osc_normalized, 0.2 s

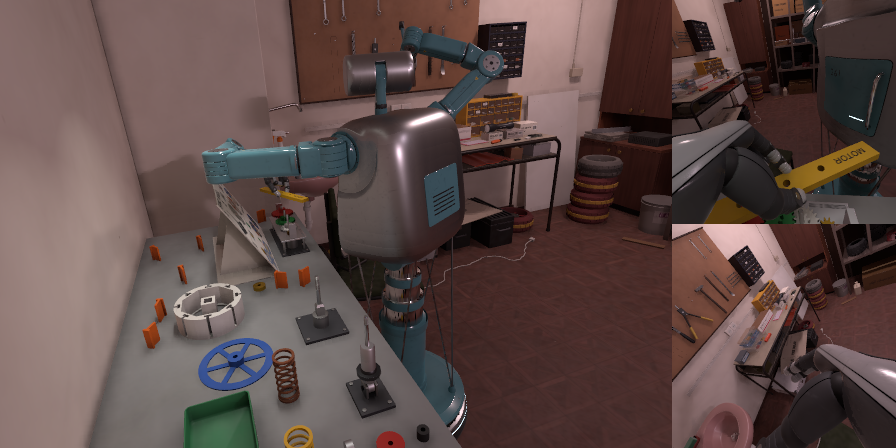R 330 -432 566, 93 -9 -36, -24 -90 -38, 96, tips 15 -12 123, 21 106 124, 4 106 125. L 393 165 200, -55 3 -84, 5 100 -1, 12, tips 17 -28 124, 16 -65 126, 7 -45 62. Base. Camera -708 1007 624, 66 -65 -38, -72 -69 -7

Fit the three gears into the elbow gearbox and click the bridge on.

[0.000, 0.000, 0.000, 0.000, 0.000, 0.000, -1.00, 0.000, 0.000, 0.000, 0.000, 0.000, 0.000, 0.000, 0.000, 0.000, 0.078, -0.041, -0.116, -0.004, -0.007, -0.233, 1.00, 0.000, 0.000, 0.000, 0.000, 0.000, 0.000, 0.000, 0.000, 0.000, 0.000, 0.000, 0.000]
